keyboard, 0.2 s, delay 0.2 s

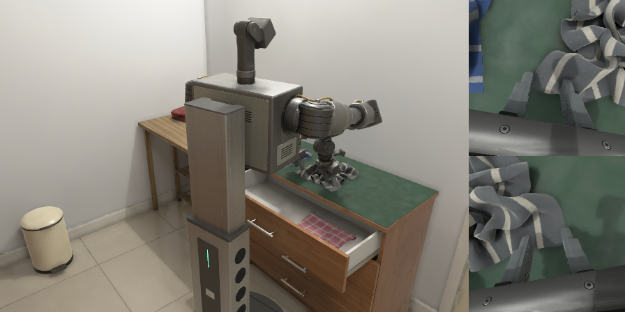R 447 852 1557, 26 95 16, 52 0 -86, 37. L 327 852 1736, 27 95 15, 49 0 -87, 36. Base. Camera 1670, -1 41 91, 100 2 0

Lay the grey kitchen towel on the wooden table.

R> a1 f10 w1 L> d1 f9 s2
